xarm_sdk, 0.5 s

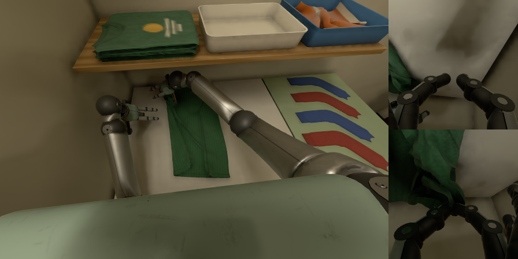R 758 97 838, 56 36 -74, -41 90 13, 0, tips 0 -11 145, 23 77 145, 0 5 147, -23 78 145. L 567 239 851, 46 -4 -89, 1 100 -4, 7, tips 0 13 145, 23 -101 130, 0 -11 146, -23 -99 132. Base. Head -6 59. Camera 123 -7 1412, 51 -6 -86, -11 -99 0
right.set_servo_cartesian([757.8, 97.0, 838.0, 170.1, 41.1, -162.1])
right.set_gripper_position(0)
right.move_thumb(0.0, -10.8, 145.1)
right.move_index(23.0, 77.5, 145.0)
right.move_middle(0.0, 5.4, 146.9)
right.move_ring(-23.0, 77.5, 144.8)
left.set_servo_cartesian([566.6, 238.5, 850.9, -177.2, 27.6, -179.3])
left.set_gripper_position(45)
left.move_thumb(0.0, 13.4, 145.1)
left.move_index(23.0, -101.4, 130.3)
left.move_middle(0.0, -11.0, 146.4)
left.move_ring(-23.0, -98.9, 132.5)
base.move(0.0, 0.0, 0.0)
head.move(-6.3, 58.8)

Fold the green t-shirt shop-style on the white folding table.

right.set_servo_cartesian([748.6, 118.7, 805.9, 169.3, 36.9, -161.2])
right.move_thumb(0.0, 22.3, 123.7)
right.move_index(23.0, 78.2, 145.3)
right.move_middle(0.0, -41.2, 107.5)
right.move_ring(-23.0, 78.0, 144.7)
left.set_servo_cartesian([566.6, 238.6, 850.8, -177.2, 27.5, -179.3])
left.set_gripper_position(47)
left.move_thumb(0.0, 12.9, 144.9)
left.move_index(23.0, -102.9, 128.9)
left.move_middle(0.0, -11.2, 146.4)
left.move_ring(-23.0, -102.1, 129.2)
